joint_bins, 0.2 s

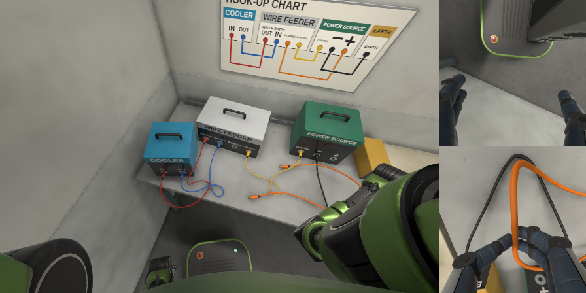R joints 64 10 93 -27 -74 -130, 262 -689 1017, 7 -2 -100, 38 93 1, 0, tips 0 -6 142, 12 8 144, -12 10 146. L joints 9 -36 80 -6 -85 -6, 31 223 746, -1 0 -100, -100 0 1, 126, tips 0 75 145, 12 -74 147, -12 -74 147. Torso joints 823. Base. Head -7 57. Camera 100 -10 1815, 54 -6 -84, -12 -99 0

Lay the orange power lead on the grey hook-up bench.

135 136 100 128 149 130 0 128 128 128 128 128 128 128 128 128 128 128 128 128 128 128 255 128 128 128 128 128 128 128 128 128 128 128 128 128 128 128
